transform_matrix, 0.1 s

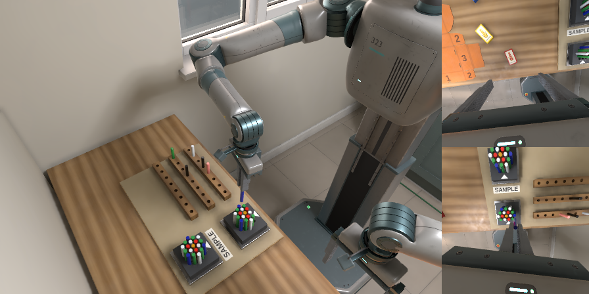R 537 -106 219, -1 -1 -100, -21 -98 1, 11. L 529 295 272, 0 0 -100, 0 -100 0, 128. Base. Camera 944 355 1049, -39 -56 -73, -82 58 -1
right matrix: 0.978 -0.209 -0.007 0.537 -0.210 -0.978 -0.007 -0.106 -0.006 0.009 -1.000 0.219; gripper: 0.011
left matrix: 1.000 0.000 -0.002 0.529 0.000 -1.000 -0.001 0.295 -0.002 0.001 -1.000 0.272; gripper: 0.128
base: 0.000 0.000 0.000

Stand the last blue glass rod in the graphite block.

right matrix: 0.978 -0.208 -0.007 0.521 -0.208 -0.978 -0.003 -0.063 -0.006 0.004 -1.000 0.217; gripper: 0.000
left matrix: 1.000 0.000 -0.001 0.529 0.000 -1.000 -0.001 0.295 -0.001 0.001 -1.000 0.272
